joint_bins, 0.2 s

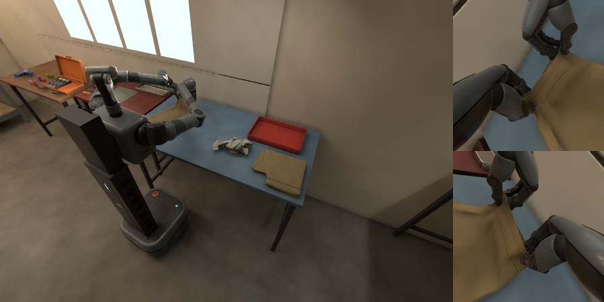R joints 73 24 -57 73 58 -67 25, 696 51 100, -5 -3 -100, 83 56 -6, 0, tips 17 37 124, 24 55 126, 6 52 126, -13 48 121. L joints 91 63 -94 90 92 -42 19, 695 178 100, -5 3 -100, -87 48 6, 0, tips 17 -41 122, 24 -56 124, 6 -53 125, -13 -48 121. Torso joints 555. Base. Camera -423 -904 965, 62 35 -70, 50 -87 1

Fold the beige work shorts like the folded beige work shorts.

128 137 128 147 128 124 138 0 128 128 128 128 128 128 128 128 128 128 128 128 132 140 129 144 124 128 133 1 128 128 128 128 128 128 128 128 128 128 128 128 129 128 128 128
